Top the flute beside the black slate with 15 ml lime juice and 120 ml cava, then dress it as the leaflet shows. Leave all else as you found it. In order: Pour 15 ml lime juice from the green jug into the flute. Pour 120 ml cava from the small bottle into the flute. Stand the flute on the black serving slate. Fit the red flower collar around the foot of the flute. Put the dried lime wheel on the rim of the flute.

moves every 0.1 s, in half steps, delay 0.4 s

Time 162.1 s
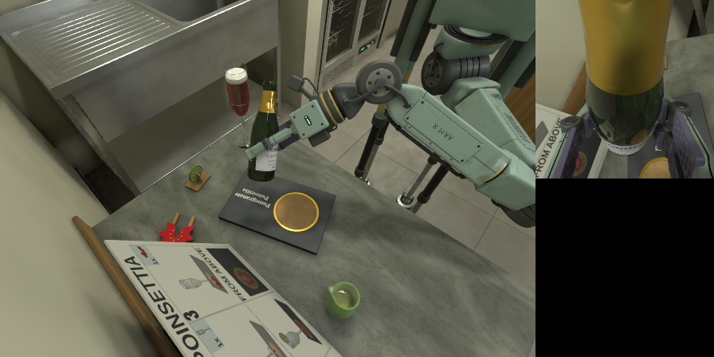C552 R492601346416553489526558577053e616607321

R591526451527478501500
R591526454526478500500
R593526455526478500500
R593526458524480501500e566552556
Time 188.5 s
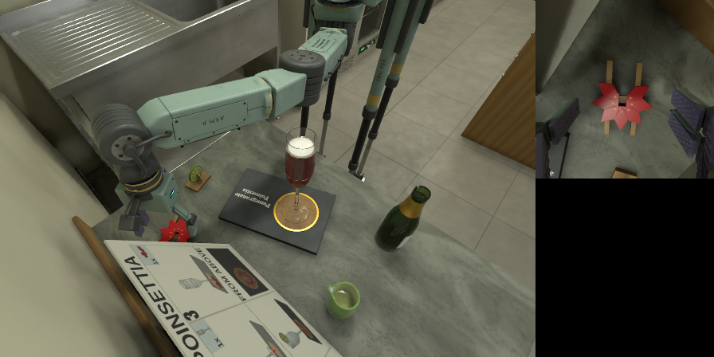C552 R440625317494599488401496514097e512582380

R502498511473520518497
R506500513473520518500
R508502513475520520500
R513504513475520520500
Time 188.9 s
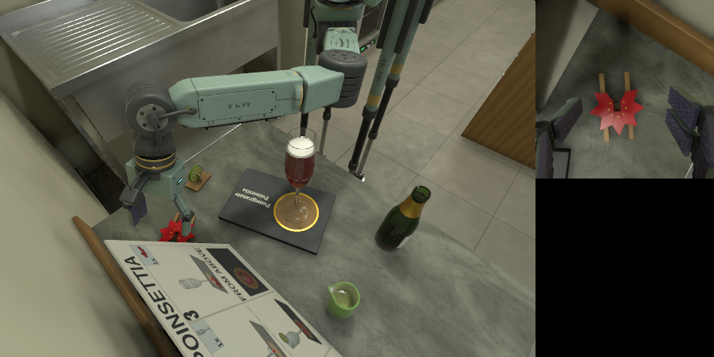C552 R440620318478593470405488529092e531580375

R514506514476522518496
R519506515475522517500
R524508514475522517497
R529508514476520518500
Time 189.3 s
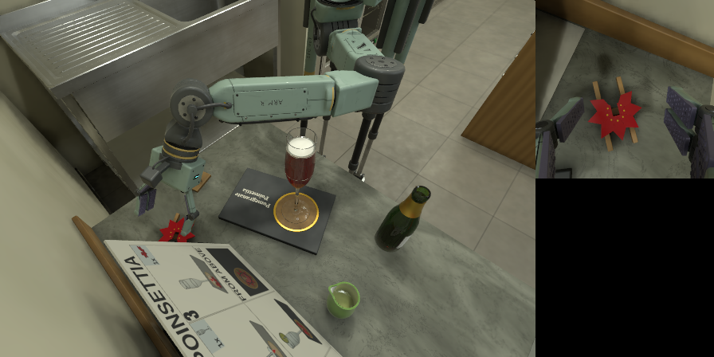C552 R441620321461581457413482546089e549583374

R529508514477520516500
R526506512482516512500
R521504509487510508500
R511502505494506506500
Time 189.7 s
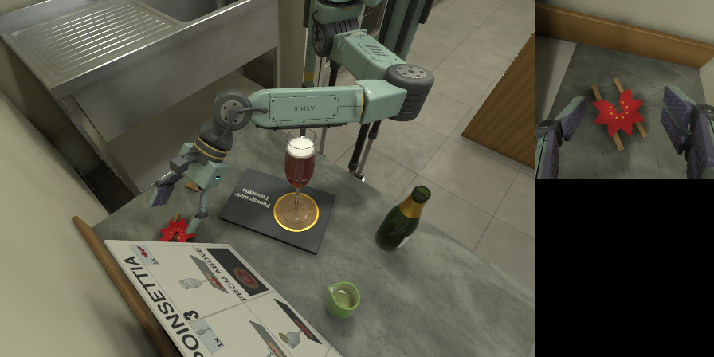C552 R446621324444566450424482563083e566589375

hold
hold
hold
R497514498501500498496
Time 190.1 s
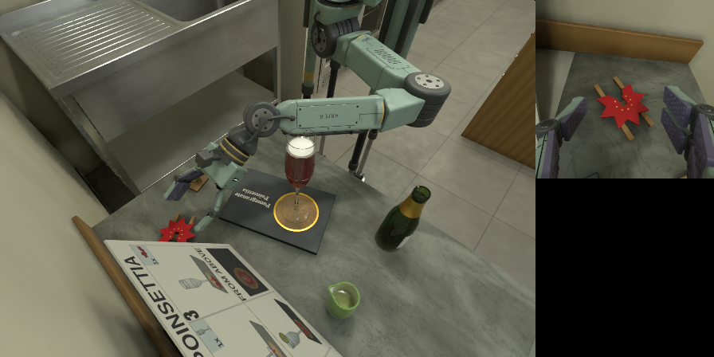C552 R451623327434555449432485572083e578597379

R494528494501500498493
R491540492
R491544492498502499496
R493540493
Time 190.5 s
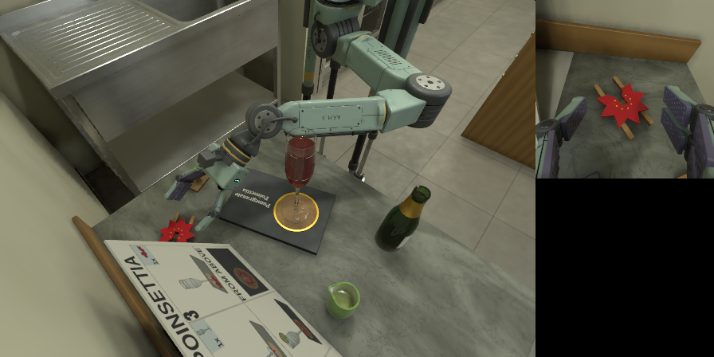C552 R451623327433554450433484572083e580598379

R493532496
R497518498
hold
hold
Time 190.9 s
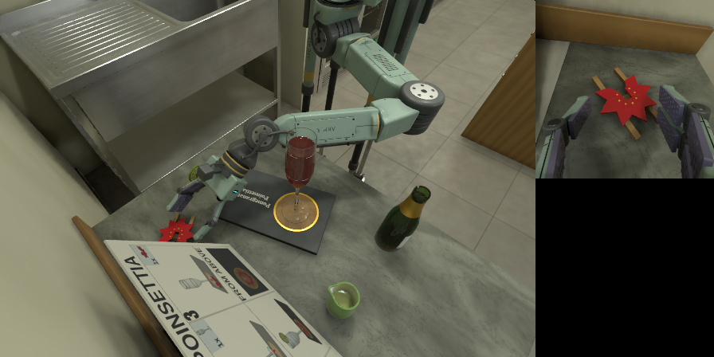C552 R449631325433555450433485573074e578602379

R500500500500500500477
hold
hold
hold
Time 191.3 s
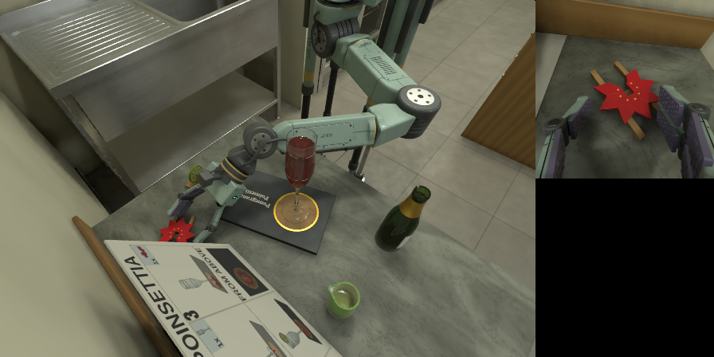C552 R448634325433555450434485573074e577605379

hold
hold
hold
hold
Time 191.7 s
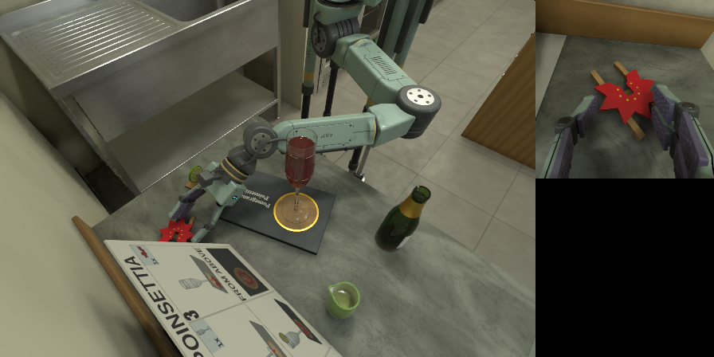C552 R448635325433555450434485573062e577605379

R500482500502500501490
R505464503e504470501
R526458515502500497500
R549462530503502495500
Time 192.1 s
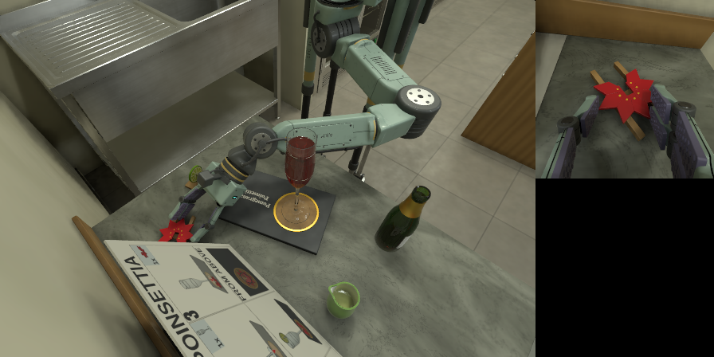C552 R448635325433555450434485573057e577605379

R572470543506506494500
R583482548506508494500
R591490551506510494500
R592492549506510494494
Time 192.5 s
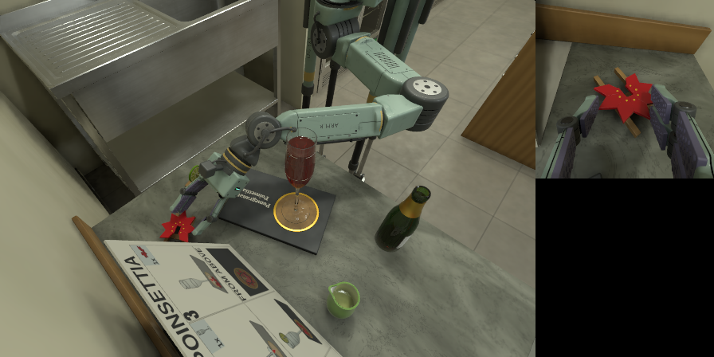C552 R452628327433556451433485573059e579600379

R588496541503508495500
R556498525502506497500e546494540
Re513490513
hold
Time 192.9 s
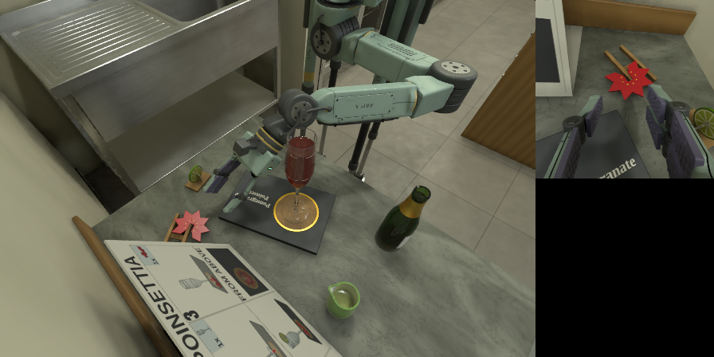C552 R470624337433560457437485576048e595595388

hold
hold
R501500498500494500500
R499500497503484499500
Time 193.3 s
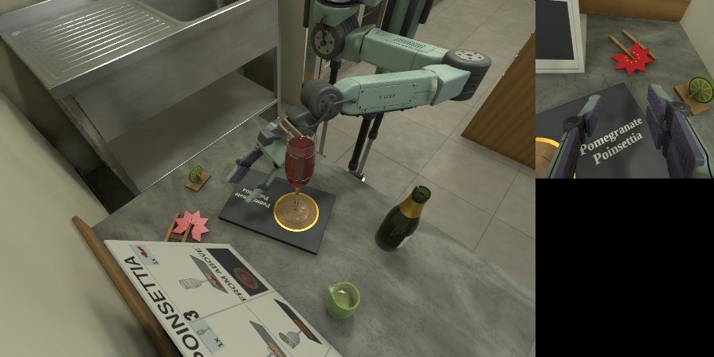C552 R480623342433562460439485578050e606594397

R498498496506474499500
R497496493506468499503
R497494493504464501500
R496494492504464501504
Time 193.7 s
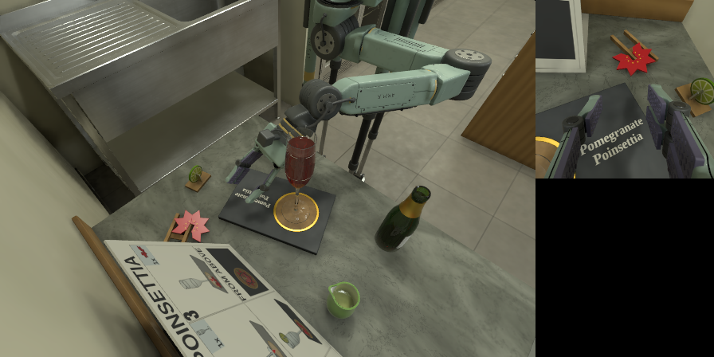C552 R480623341434562458437485576050e606593397

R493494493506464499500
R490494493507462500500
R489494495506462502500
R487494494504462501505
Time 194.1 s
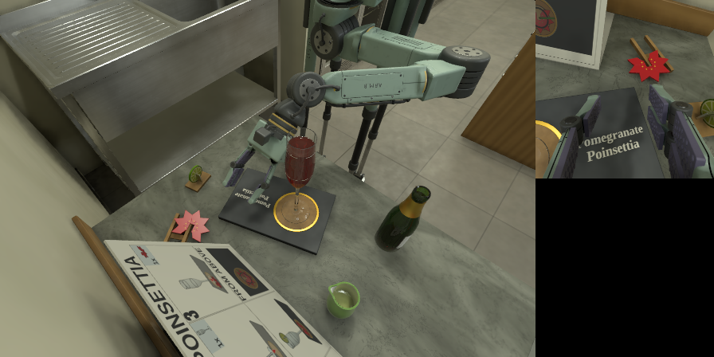C552 R479622340446564446421482558054e601590393

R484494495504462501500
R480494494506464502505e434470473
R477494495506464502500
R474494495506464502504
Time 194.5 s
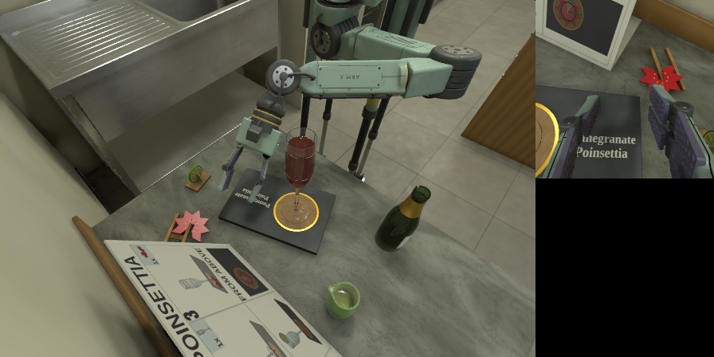C552 R477621338462567436408479533056e592585387

R467492495505462503500
R466494494503462502504
R460496495503464502500
R455498496503464502505
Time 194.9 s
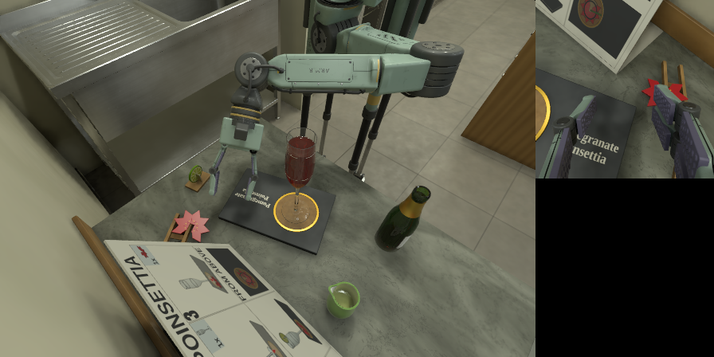C552 R473620337480569431403477506064e578580381

R447500494503464502500
R442502493503464502506
R437508490502464501500
R438512488500466500504
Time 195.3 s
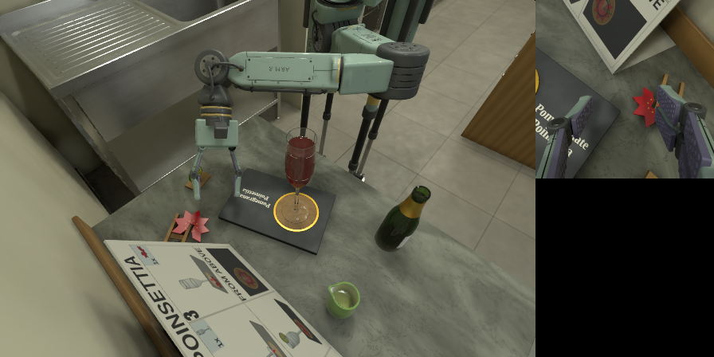C552 R465619336498572430406475478071e559577376

R449514490500474500500
R466514494500482500500e443500513
R483508496e470492509
R494500498
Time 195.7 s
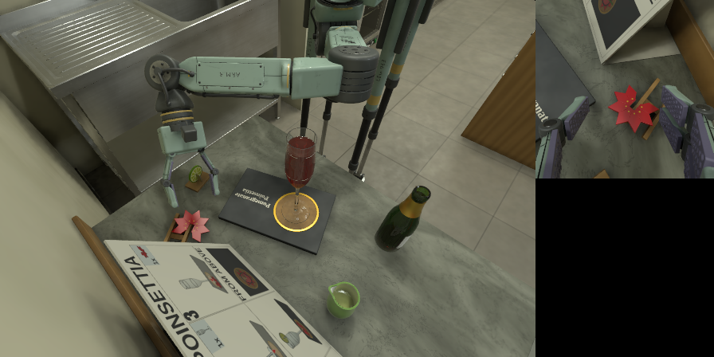C552 R452620334516573434415475453080e536577375

hold
hold
R501514498499500502497
R502530497499500502494
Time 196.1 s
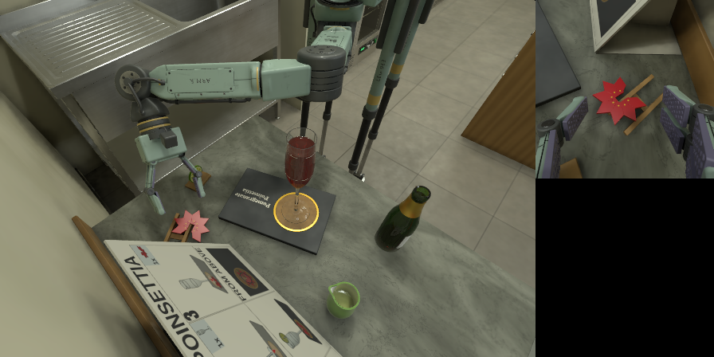C552 R446622333524573436422476443082e521578378

R503542495499502502500
R503546495
R504540498499502502500
R503534499
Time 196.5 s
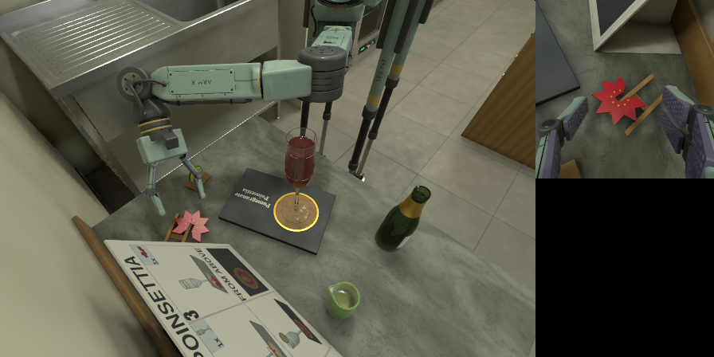C552 R446624332523573436422475443078e522578378

R501518498
hold
hold
R500500500500500500475
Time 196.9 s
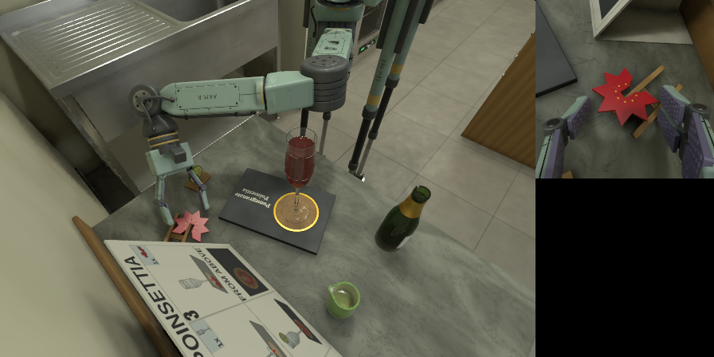C552 R446633332521573435421474444076e523582376

hold
hold
hold
hold
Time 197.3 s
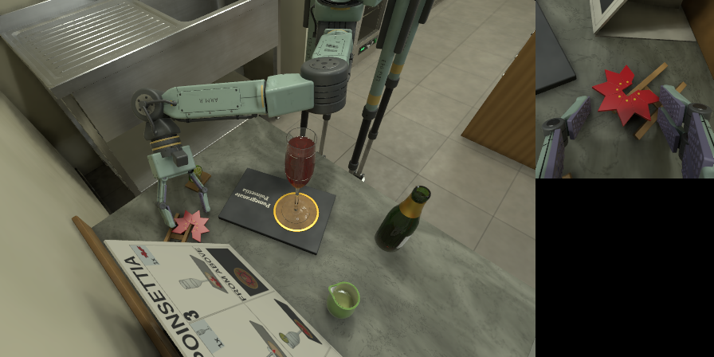C552 R447634332521573435421473445076e524584376

hold
hold
hold
R502500501500500500490
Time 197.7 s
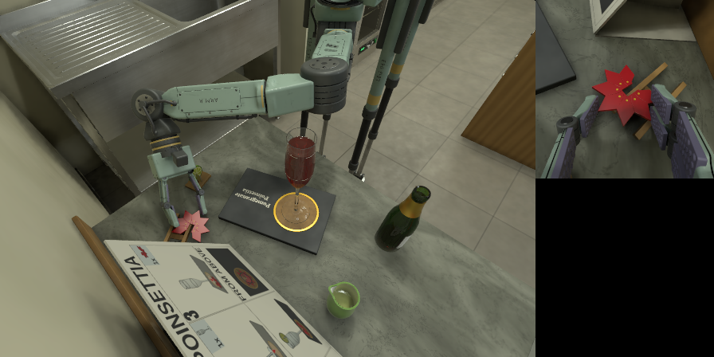C552 R447634332521573435421473445058e524584376

hold
hold
hold
hold
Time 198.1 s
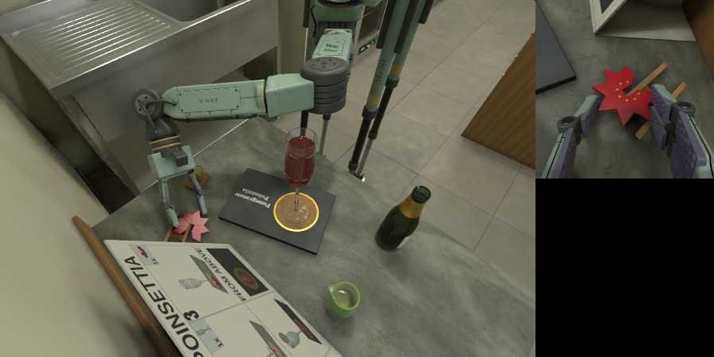C552 R447634332521573435421473445057e524584376

hold
R500484500
R503468499
R518460505
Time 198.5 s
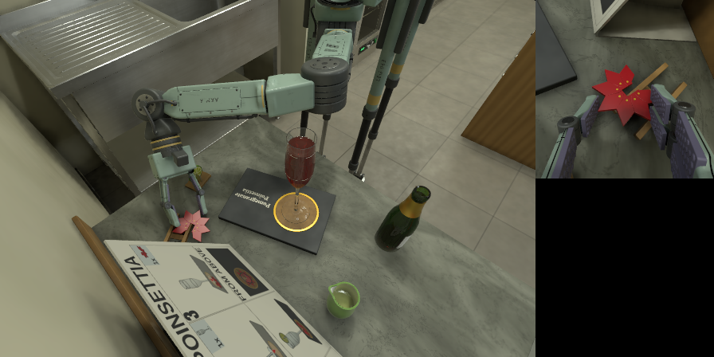C552 R447634332521573435421473445057e524584376

R534464513501502498500
R553476521501506496500
R566488527501508496500
R571494530501506496500
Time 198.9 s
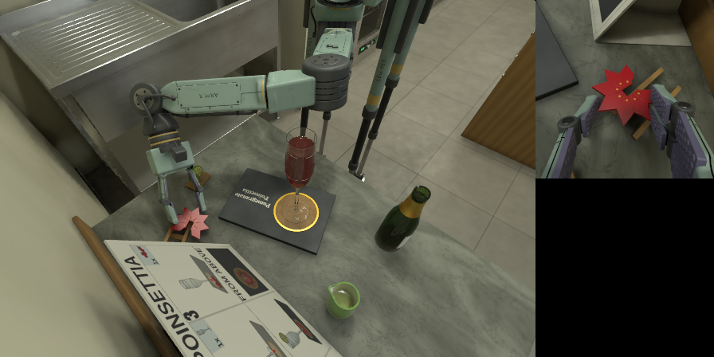C552 R447630332521573435421473445057e524582376

R572494533501506496500
R569496536501506496500
R569498536501504496500
R571498537500504493500
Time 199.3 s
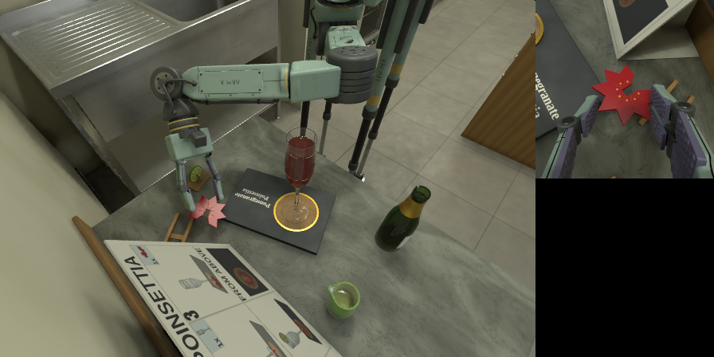C552 R460625337520572434418475449057e536577375

R571498537500502493500
R572502536497502493500
R574502532497502493500
R576504526496500492500
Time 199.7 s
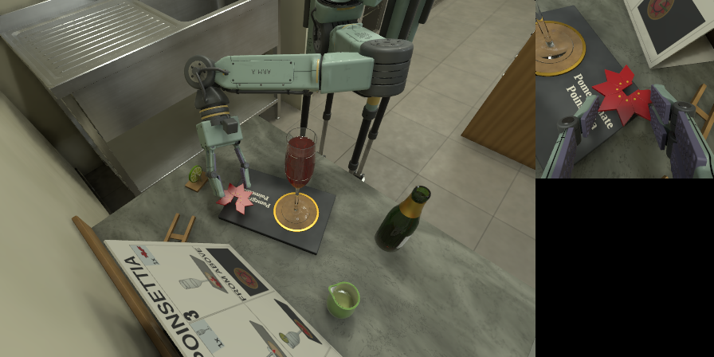C552 R475624344519571432415477452057e551575376

R576506519494498491500
R578510509492498490500
R577510500492500490500
R561506495494500491500
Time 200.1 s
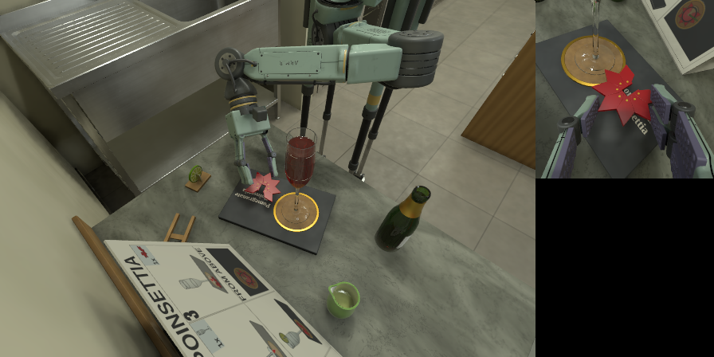C552 R490624352520569430413480455057e565572379

R542504494496498492500
R522504495
hold
hold
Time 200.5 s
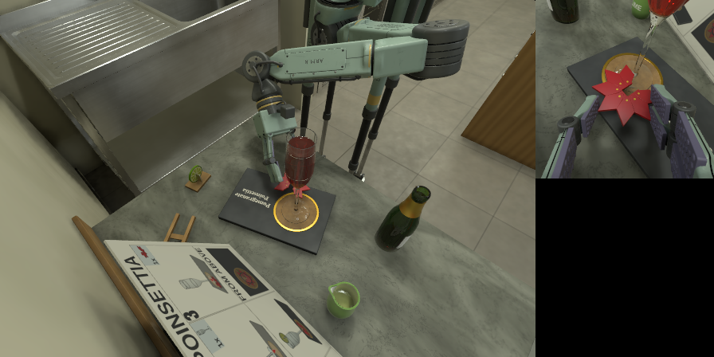C552 R507626353525563426412483456057e578571384

hold
hold
R496502488
R491502477
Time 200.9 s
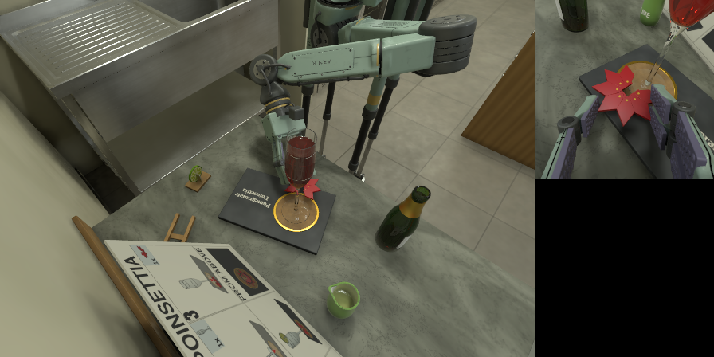C552 R511627353527561426412485455057e582570386

R489504473
R490504472
R490504472
R490506472
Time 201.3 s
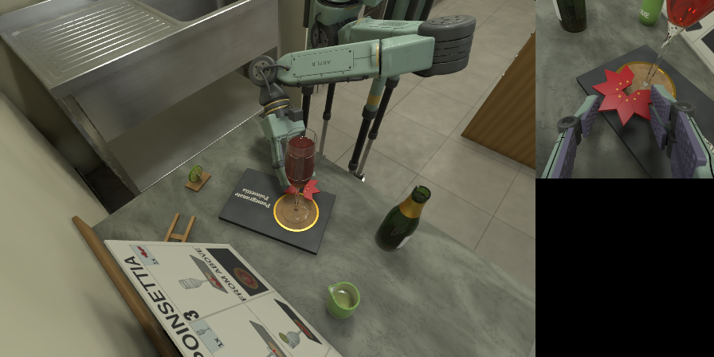C552 R510627351527561426412485455057e582570386

R490508472
R492510476498502499500
R494516484
R497520493
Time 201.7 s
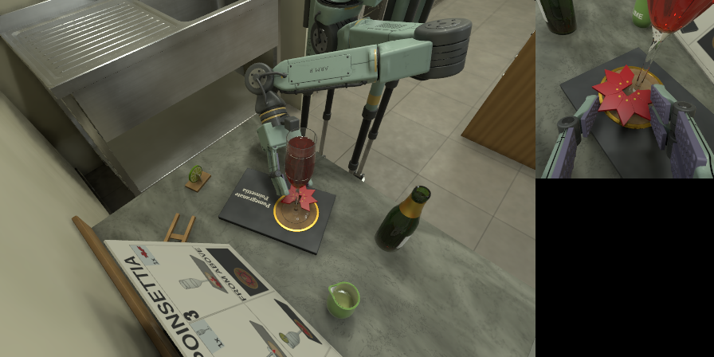C552 R508628345527561426412485455057e580571385

R498514499
R500506500
hold
hold
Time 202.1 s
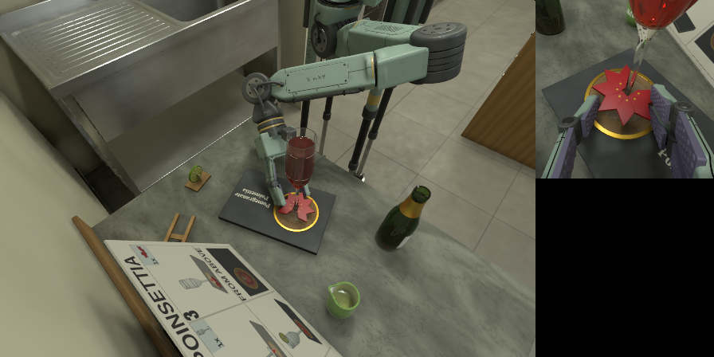C552 R507631340527561425411486456057e578572383

R500500500500500500522
hold
hold
hold
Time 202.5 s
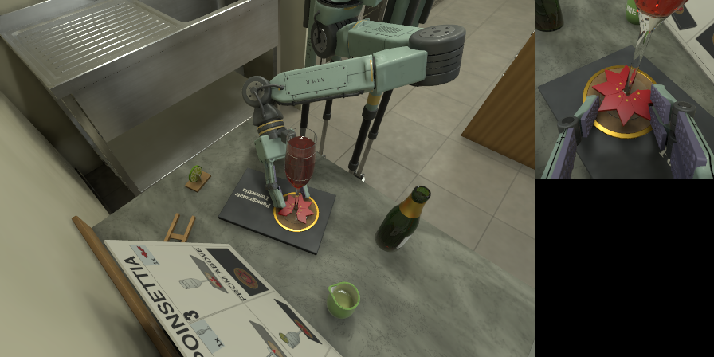C552 R506632340527561425411485456057e578573383

hold
hold
hold
hold
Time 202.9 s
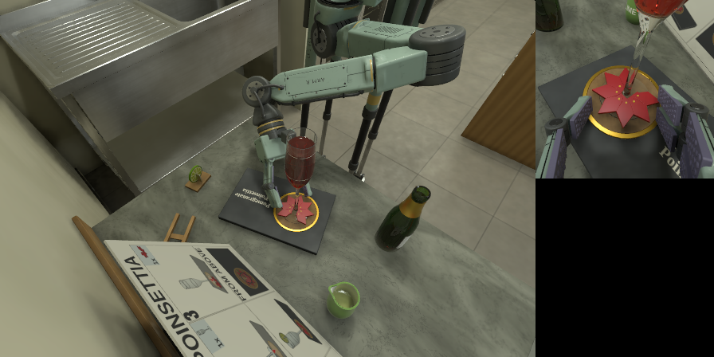C552 R506632340527561425411485456077e578573383

R493492514
R486482529502500501500
R478476536503508499500
R476478537504516498496
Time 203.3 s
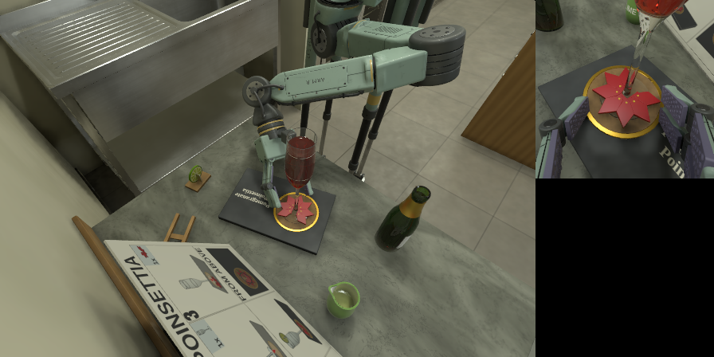C552 R506632340527561425411485456079e578573383

R473486526507526497500
R475492512508532496491
R471496507508534496500
R463496512508534496494
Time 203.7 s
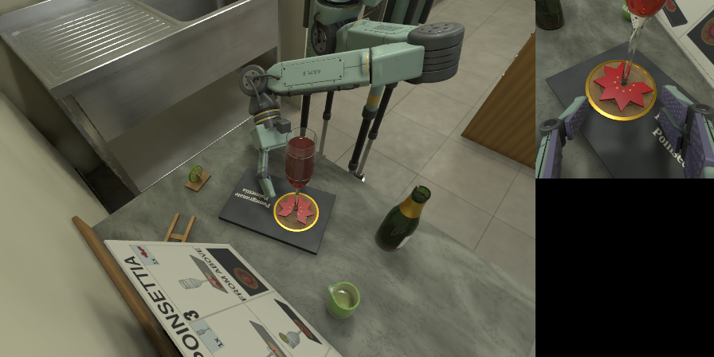C552 R503628346524562425410486460079e576572383

R456494516508532496500
R451492520508534496493
R442492522508534496500
R437490526508532496492
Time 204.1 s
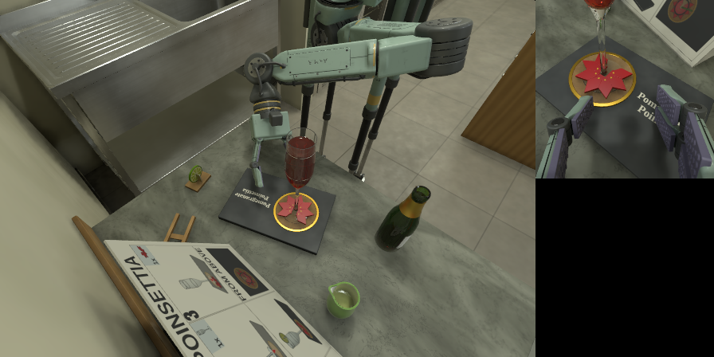C552 R497627350508565425402491481069e580570385

R430488530509534494500
R423486533510534492490
R417484534512534493500
R414482536512532493488
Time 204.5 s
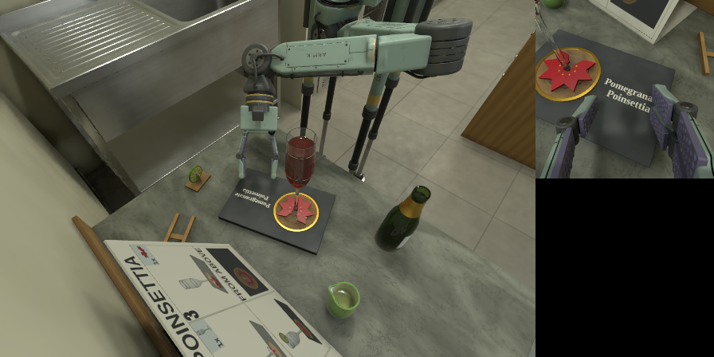C552 R485625354493569428400495505059e579570385

R414480536512530493500e437524475
R417480534513528492492e433530475
R439484524512522493500
R458486516507514497500
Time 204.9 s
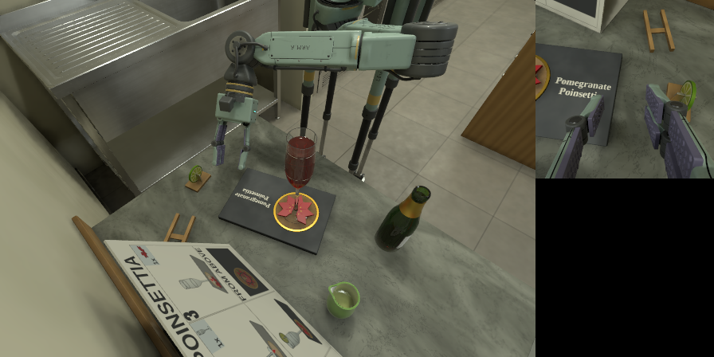C552 R468622361480576438404499529046e571569382

R480494508504508501500
hold
R501500498500500500500
hold
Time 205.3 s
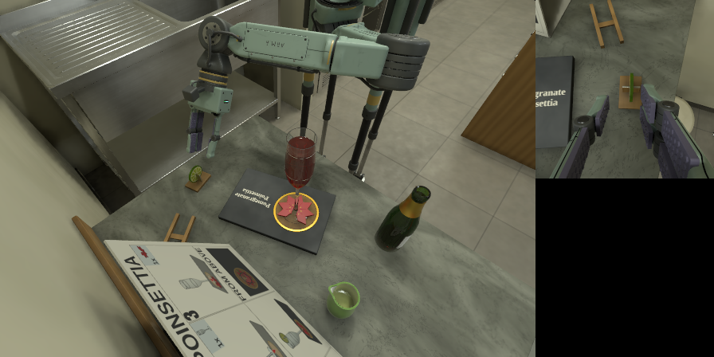C552 R453618368474582449411501546035e557573377

R501502498500500500494
R497512491
R492522483500498500489
R488530475
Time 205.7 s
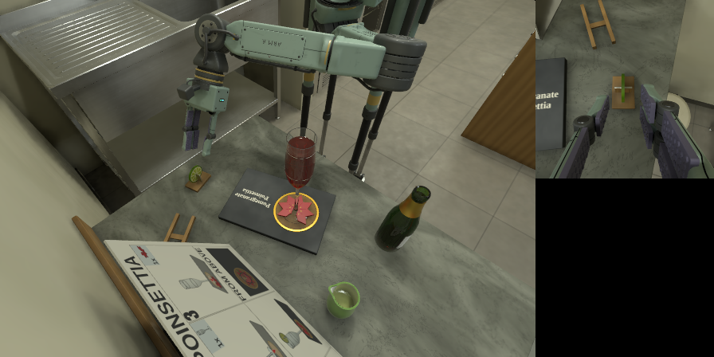C552 R451617368473582450412500548035e556573377

R487532472499500502492
R489530473
R492524480
R495514489
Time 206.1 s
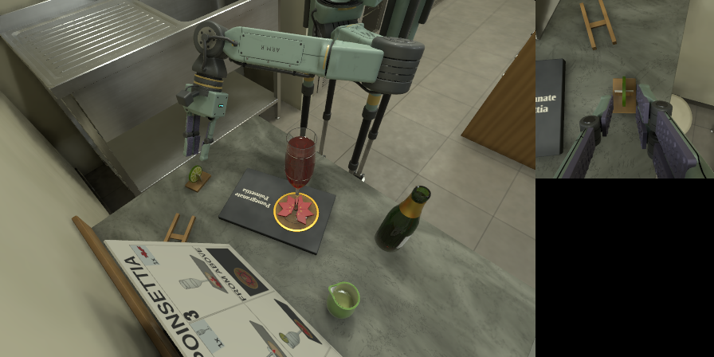C552 R450620366473582450412500548023e555574377

hold
hold
R500500500500498500482
R500500500
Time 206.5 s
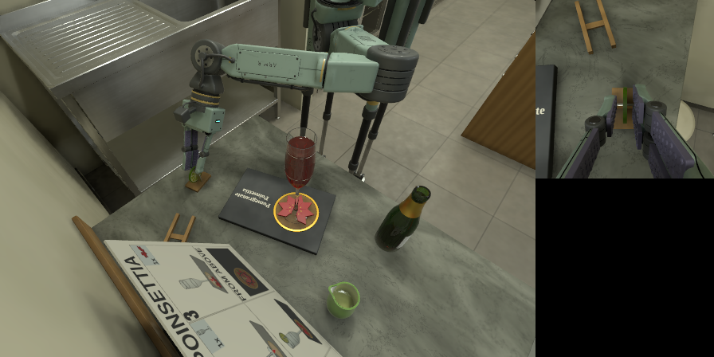C552 R448626361473582450412500548018e554578376

hold
hold
hold
hold
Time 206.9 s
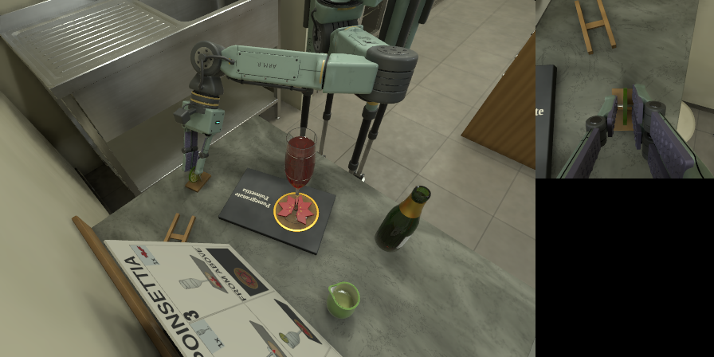C552 R448626361473582449412500547014e554578375

hold
hold
R500480500
R502460501500502500500
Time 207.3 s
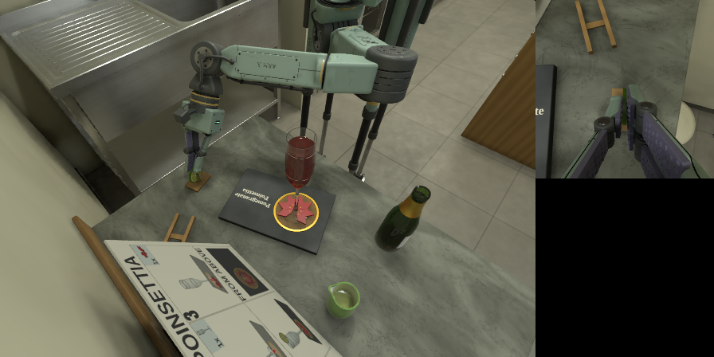C552 R448626361473582449412500547004e554578375

R507446500501506498500
R518442498502512497500
R538442494505522496500
R556444491508530496500
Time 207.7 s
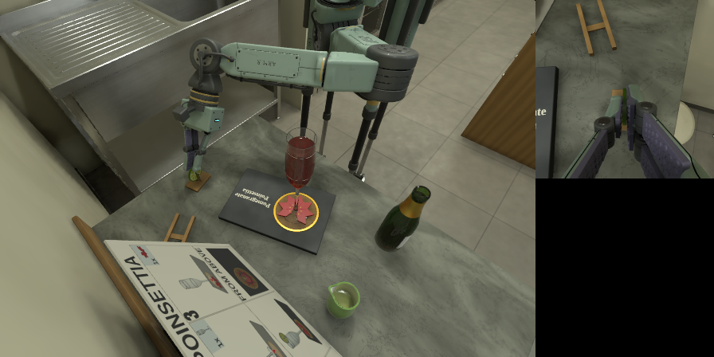C552 R448624361473582449412500547004e554577376

R567446489511534495500
R572442490510536492500
R573440488507536493500
R574436486506536492500
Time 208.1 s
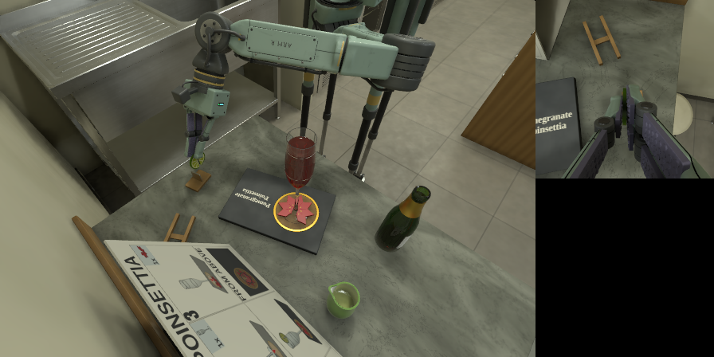C552 R454611360469584455418501558004e560573378

R576434486504536493500
R578432484504536493500
R578432480503536495500
R576434476501536498500
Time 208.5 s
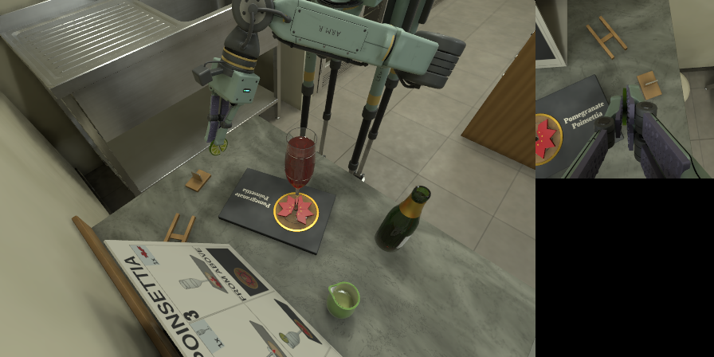C552 R469598358463588469437500577004e576575382

R572434471500536500500
R568436466499538502500e509490508
R561442462499536504500e506482509
R551450459498532506500e500480507
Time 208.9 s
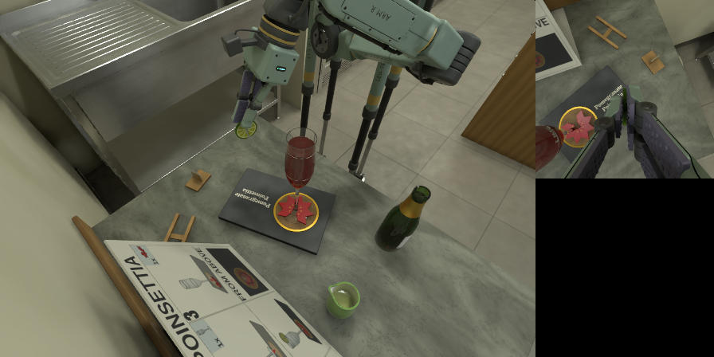C552 R486583354459589482460500592004e585576385

R536464464498524506500e498480506
R520478473498518506500e500480507
R509492487e501486506
R503498495
